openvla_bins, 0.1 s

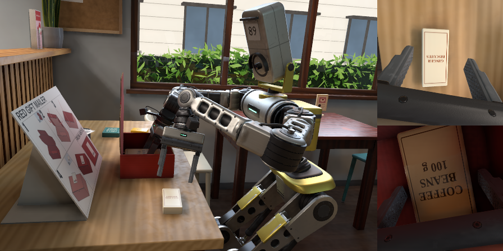R -156 103 1185, -49 86 14, -17 -25 95, 102. L -35 132 848, -21 96 -17, -98 -20 4, 73. Base. Camera 424, 5 -97 -25

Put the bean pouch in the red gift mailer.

128 128 128 128 128 128 236 128 128 128 128 128 128 169 128 128 128
